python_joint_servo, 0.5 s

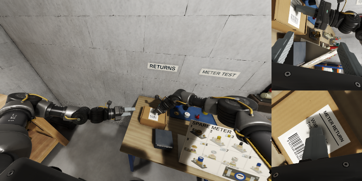R joints 82 10 -110 66 -39 6 -98, 641 -11 108, 18 44 -88, 92 -38 0, 0. L joints 70 59 -112 125 15 -13 -49, 494 147 241, 55 -78 -29, -14 -43 89, 79. Torso joints 846. Base. Head 14 39. Camera 132 21 734, 75 19 -63, 25 -97 0
right.servo_j([1.433, 0.171, -1.927, 1.157, -0.681, 0.099, -1.704])
right.gripper.move(0.000)
left.servo_j([1.224, 1.034, -1.947, 2.178, 0.266, -0.219, -0.847])
left.gripper.move(0.079)
torso.move(0.846)
base.move(0.000, 0.000, 0.000)
head.move(0.251, 0.682)

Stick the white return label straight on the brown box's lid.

right.servo_j([1.450, 0.193, -1.915, 1.228, -0.697, 0.068, -1.675])
left.servo_j([1.480, 1.261, -1.986, 2.236, -0.047, -0.064, -1.184])
